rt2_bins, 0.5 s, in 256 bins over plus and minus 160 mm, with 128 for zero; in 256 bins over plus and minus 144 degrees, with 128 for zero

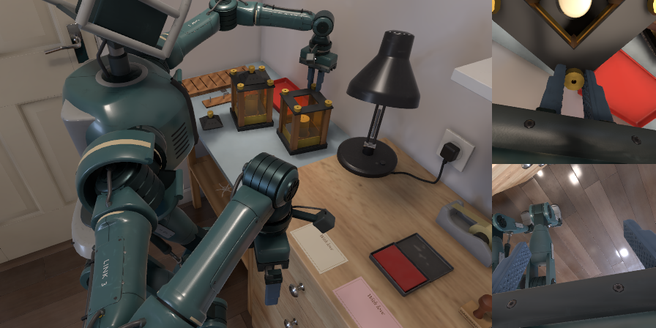R 269 -349 1033, 0 -1 -100, 0 -100 1, 110. L 555 359 960, -1 0 -100, -67 74 0, 21. Base. Camera 191 -708 1597, 9 74 -67, 99 -13 0

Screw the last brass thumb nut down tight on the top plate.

0 128 128 128 128 128 128 0 128 127 127 128 128 138 172 128 128 128
